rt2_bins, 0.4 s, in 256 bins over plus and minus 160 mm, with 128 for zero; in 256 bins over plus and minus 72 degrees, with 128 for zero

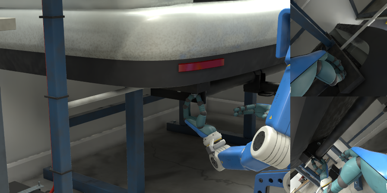R 346 47 97, 12 99 0, 99 -12 0, 96, tips 15 -12 123, 21 106 124, 4 106 125. L 450 244 180, -1 0 100, -100 0 -1, 6, tips 15 -36 123, 24 -58 124, 6 -56 122. Base. Camera -427 1580 547, 62 -75 -22, -78 -63 -2

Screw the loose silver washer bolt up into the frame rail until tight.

0 128 128 128 128 128 128 0 128 128 128 128 128 128 128 128 128 130 129 129 128 128 217 255 128 127 128 128 130 128 127 129 128 128 128 128
